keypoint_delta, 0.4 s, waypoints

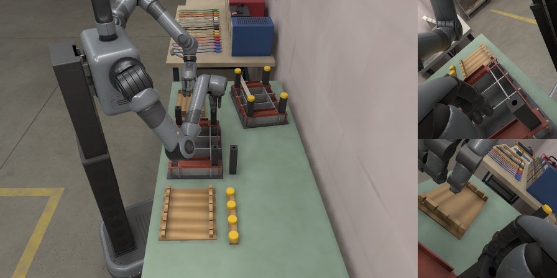R 17 889 1297, 0 100 1, -2 -1 100, 23, tips 17 25 123, 25 65 125, 6 66 125, -13 57 121. L -111 825 1354, 0 100 0, 0 0 100, 54, tips 17 -11 124, 27 -82 125, 6 -82 125, -16 -82 121. Base. Camera 1044, 0 64 76, 100 1 0

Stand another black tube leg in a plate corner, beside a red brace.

R500510500499500515500500486t506535486i498476490m500487495r500500500 L500500500t500501499i500500500m500499500r500500500 B500500500
